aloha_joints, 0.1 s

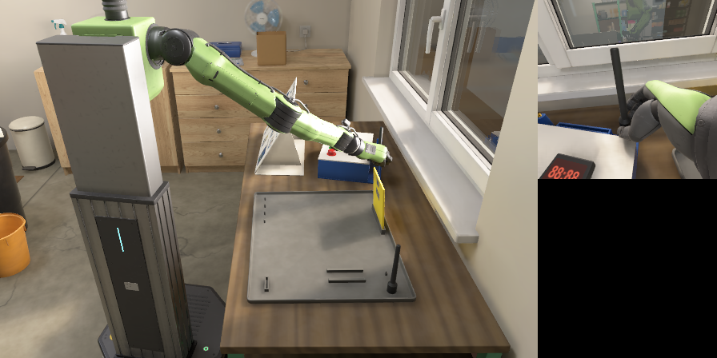R joints -12 58 52 -22 134, 354 -761 89, 62 -17 -77, -15 -98 10, 23, tips 16 28 124, 24 66 126, 6 67 125, -10 40 66. Torso joints 786. Base. Camera -1111 -653 825, 85 17 -49, 19 -98 -2
[-0.218, 1.011, 0.915, -0.379, 2.340, 0.24, 0.016, 0.028, 0.124, 0.024, 0.066, 0.126, 0.006, 0.067, 0.125, -0.010, 0.040, 0.066, 0.786, 0.000, 0.000, 0.000]

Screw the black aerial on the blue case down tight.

[-0.226, 1.017, 0.877, -0.282, 2.305, 0.23, 0.015, 0.024, 0.124, 0.024, 0.060, 0.126, 0.006, 0.062, 0.125, -0.010, 0.040, 0.066, 0.786, 0.000, 0.000, 0.000]
